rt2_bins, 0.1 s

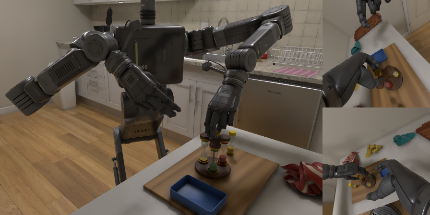R 450 -60 254, -19 78 -60, 96 1 -29, 84, tips 15 -3 125, 24 96 125, 6 97 125, -10 40 66, -21 39 59. L 469 85 149, -1 0 -100, -60 80 0, 33, tips 15 -23 124, 24 -70 126, 6 -71 125, -10 -40 66, -21 -40 59. Base. Camera 1035 -265 463, -89 28 -35, 30 95 0

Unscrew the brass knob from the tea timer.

0 128 128 128 128 128 128 31 128 128 128 128 128 128 128 128 128 128 128 128 128 128 128 128 128 128 128 129 102 168 128 128 128 128 128 128 128 128 128 128 128 128 128 128 128 128 128 128
